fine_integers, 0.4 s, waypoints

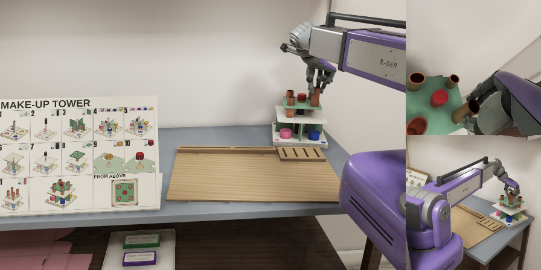R 733 -31 200, 4 -3 -100, 45 -89 5, 20, tips 15 31 122, 24 66 123, 5 64 123, -8 28 64, -17 31 56. Base. Camera -376 524 538, 91 -13 -39, -14 -99 -1
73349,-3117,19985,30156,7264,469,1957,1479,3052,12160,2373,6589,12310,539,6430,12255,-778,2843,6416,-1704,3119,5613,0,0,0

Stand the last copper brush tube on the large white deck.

73395,-3135,16740,30156,7268,467,476,1639,5024,11465,2208,5496,12066,539,5516,11928,-800,2840,6366,-1665,3128,5680,0,-2,0
